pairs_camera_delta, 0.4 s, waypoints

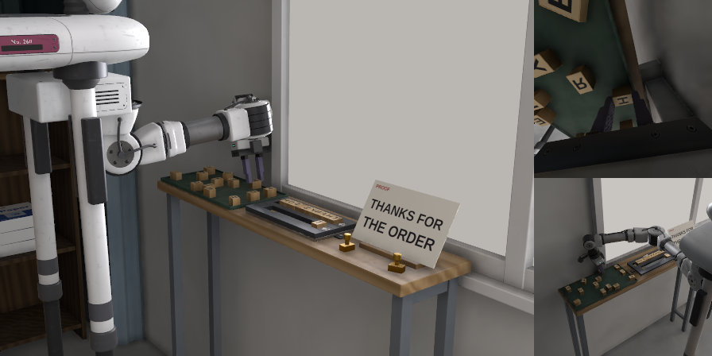R -37 1 2103, 14 99 4, 85 -13 52, 31. Base. Camera 564, 0 -97 -25

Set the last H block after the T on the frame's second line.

position x=+0 y=-31 z=-9 grip=-31
